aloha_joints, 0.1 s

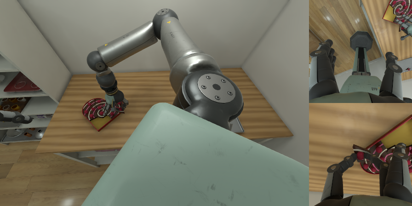R joints 97 55 -111 115 -75 -3 105, 451 -291 883, -2 -1 -100, 73 68 -2, 15, tips 0 -17 145, 23 89 140, 0 15 147, -23 89 140. L joints 147 19 -108 110 -72 51 -89, 408 48 1225, 0 0 -100, 0 -100 0, 126, tips 0 76 145, 23 -74 147, 0 -74 147, -23 -74 147. Torso joints 746. Base. Head -60 54. Camera 91 -65 1462, 29 -50 -81, -87 -50 0
[2.561, 0.328, -1.880, 1.928, -1.264, 0.883, -1.551, 1.00, 0.000, 0.076, 0.145, 0.023, -0.074, 0.147, 0.000, -0.074, 0.147, -0.023, -0.074, 0.147, 1.685, 0.962, -1.943, 2.001, -1.309, -0.048, 1.839, 0.12, 0.000, -0.017, 0.145, 0.023, 0.089, 0.140, 0.000, 0.015, 0.147, -0.023, 0.089, 0.140, 0.746, 0.000, 0.000, 0.000, -1.050, 0.949]

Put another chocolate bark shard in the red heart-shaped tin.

[2.557, 0.329, -1.878, 1.931, -1.262, 0.880, -1.546, 1.00, 0.000, 0.076, 0.145, 0.023, -0.074, 0.147, 0.000, -0.074, 0.147, -0.023, -0.074, 0.147, 1.716, 0.769, -1.993, 1.858, -1.248, 0.012, 2.061, 0.00, 0.000, -0.013, 0.144, 0.023, 0.094, 0.136, 0.000, 0.009, 0.144, -0.023, 0.094, 0.136, 0.748, 0.000, 0.000, 0.000, -1.047, 0.949]
